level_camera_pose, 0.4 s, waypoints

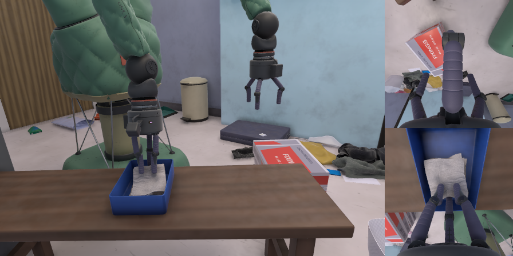R -126 289 540, -1 98 -19, -88 -10 -46, 23. L 219 203 777, 0 100 0, -100 0 -4, 102. Camera 674, -2 33 94, 100 5 0
R469572385499598481412490454023 L555551444500600500400500496102

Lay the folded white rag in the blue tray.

R468557378499597475412487455060
